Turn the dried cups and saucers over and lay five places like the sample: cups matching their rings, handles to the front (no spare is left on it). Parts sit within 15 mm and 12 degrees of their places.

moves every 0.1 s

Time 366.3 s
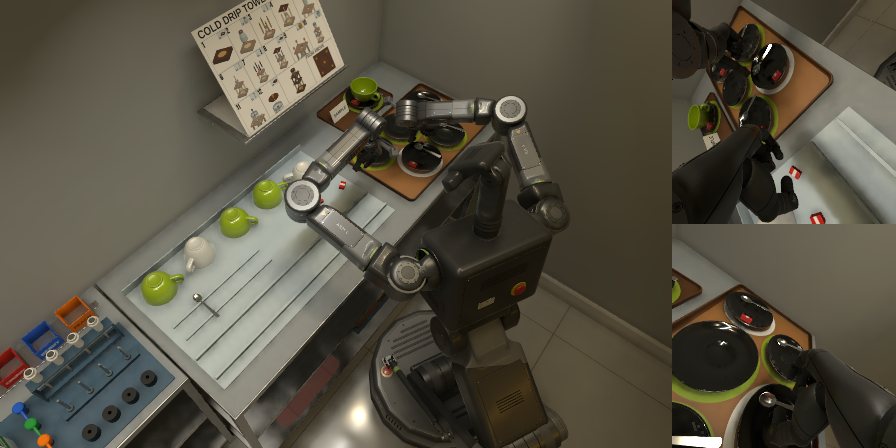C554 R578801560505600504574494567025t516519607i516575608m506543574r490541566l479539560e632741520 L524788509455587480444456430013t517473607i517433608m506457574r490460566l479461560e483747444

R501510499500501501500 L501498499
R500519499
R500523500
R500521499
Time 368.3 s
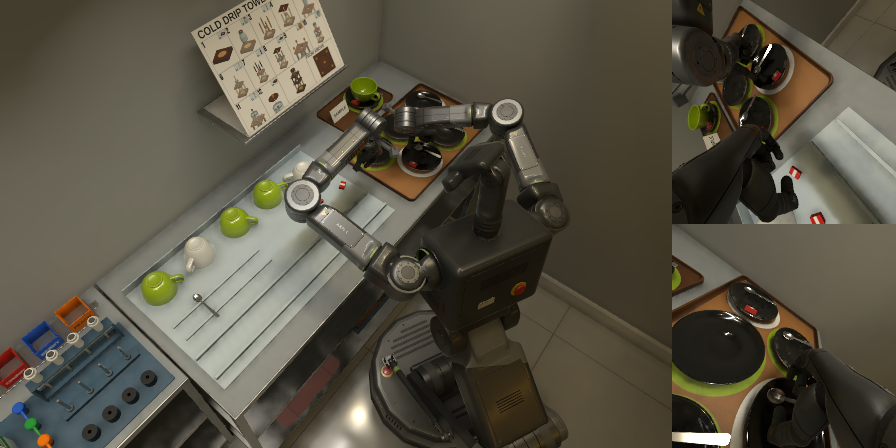C554 R578807560504600503574495567025t516519607i516575608m506543574r490541566l479539560e631744521 L524788509455587480444456430013t517473607i517433608m506457574r490460566l479461560e483747444

R509469505500499500500t501508500i501492500
R518476510500497500500t501507500i501496500
R530487517500495501500t500501499i500499499m501500498r500500498l500501498
R539496523499494501500t499496500i500498500m501500500r500499500l500501500
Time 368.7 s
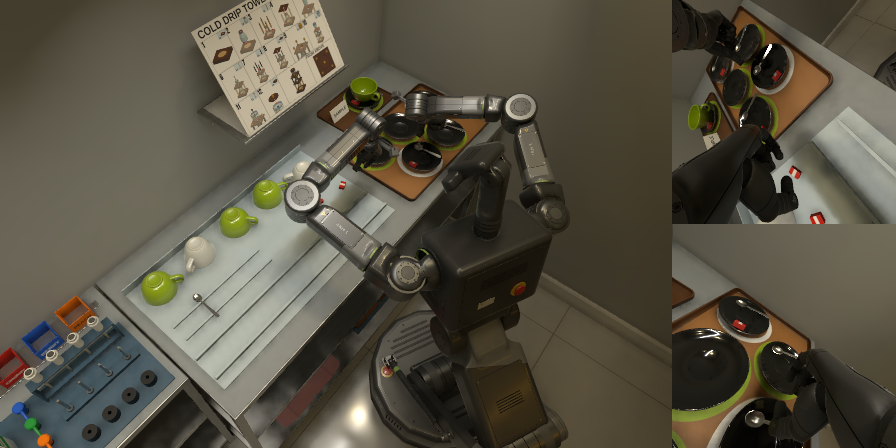C554 R587799566503600503571495570017t517525606i517570607m506543573r490541565l479539559e639739520 L524788509456587480444456430013t517473607i517433608m506457574r490460566l479461560e483747444

R544501527499494501500t500501500i500495500
R545503528499494501500m500500501r500500501l500500501e538500499
R545503527500494501500t501504500i501496500e536501498
R545502526500493500500t500504500
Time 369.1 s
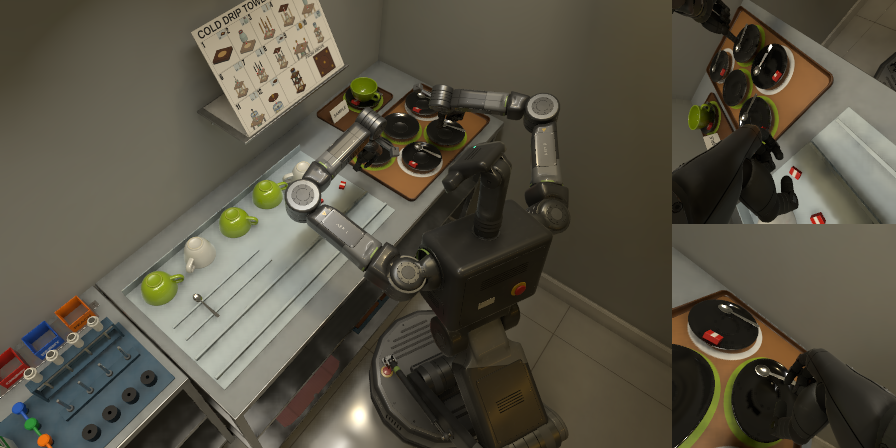C554 R605800578502600502565497576013t517526607i518565608m507543574r490540566l479540560e655739521 L524788509455587480444456430013t517473607i517433608m506457574r490460566l479461560e483747444

R545503527499493500500t500503500
R545502528499493501500t501503500i500499500
R545503527500493501500t500499499i500498499
R544503526500494501500t500500499i500497499m500500497r500500498l500500498
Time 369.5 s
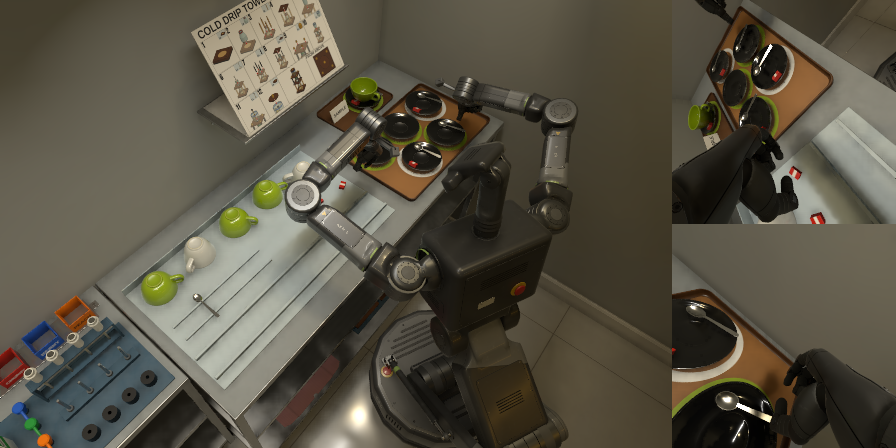C554 R624802590501600501556499583009t517529606i518563607m506543574r490540566l479540560e670743519 L524788509455587480444456430013t517473607i517433608m506457574r490460566l479461560e482747444

R544502526500494501500t500499500i500499500m499500500r499500500l500499500
R542502526500494501500t500502500i500499500m500500499r500500499l500500499
R533502520500495500500i499502501m500500502r500500501l500500501
R522501513500496500500
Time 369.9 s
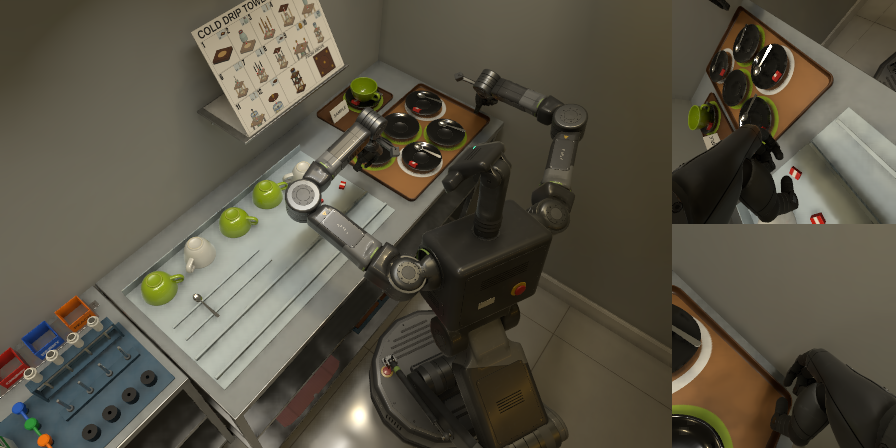C554 R639804601500600499549501587008t517530606i518563608m506543574r490540565l478539559e678747517 L524788509455587480444456430013t517473607i517433608m506457574r490460566l478461560e482747444

R510499505i500501500
hold
hold
hold
hold
